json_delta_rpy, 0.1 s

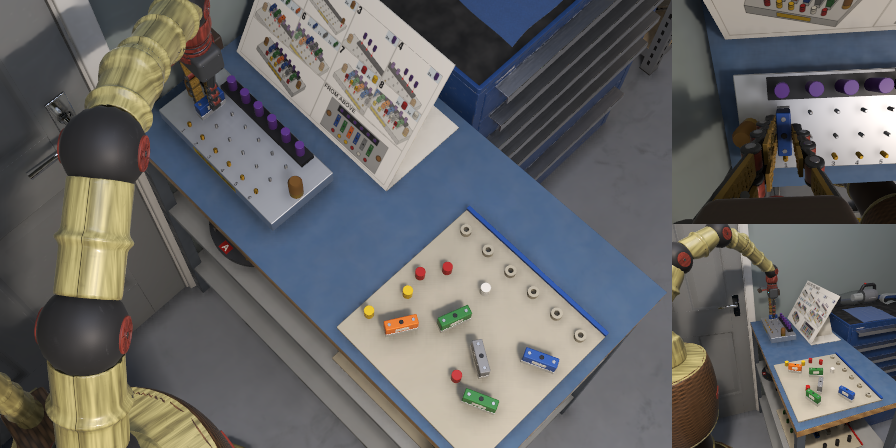R 534 520 78, 0 0 -100, 9 -100 0, 18. Camera 185 -400 1658, 22 33 -92, 80 -60 -3

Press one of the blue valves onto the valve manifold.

{"arm": {"position": {"x": -0.6, "y": -0.1, "z": 0.1}, "grip": 0.24}}
